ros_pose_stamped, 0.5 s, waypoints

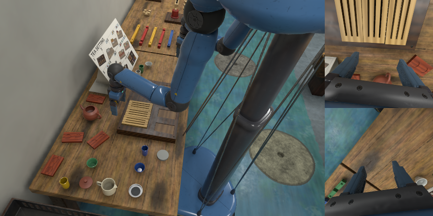R 508 -301 117, 0 0 -100, 0 100 0, 64. L 426 283 96, 0 0 -100, -48 88 0, 94. Base. Camera -265 762 985, 44 -52 -73, -71 -70 8
right_pose: {position: {x: 0.5084, y: -0.3010, z: 0.1170}, orientation: {x: 0.002, y: -1.000, z: -0.002, w: 0.002}}
right_gripper: {position: 0.0641}
left_pose: {position: {x: 0.4265, y: 0.2829, z: 0.0955}, orientation: {x: -0.248, y: 0.969, z: 0.000, w: 0.001}}
left_gripper: {position: 0.0940}
base: {forward: 0.0000, left: 0.0000, turn_left: 0.000}

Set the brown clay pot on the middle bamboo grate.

right_pose: {position: {x: 0.5085, y: -0.3009, z: 0.1170}, orientation: {x: 0.002, y: -1.000, z: -0.002, w: 0.002}}
left_pose: {position: {x: 0.5352, y: 0.3897, z: 0.0975}, orientation: {x: -0.148, y: 0.989, z: 0.000, w: 0.000}}
base: {forward: 0.0001, left: 0.0000, turn_left: 0.000}
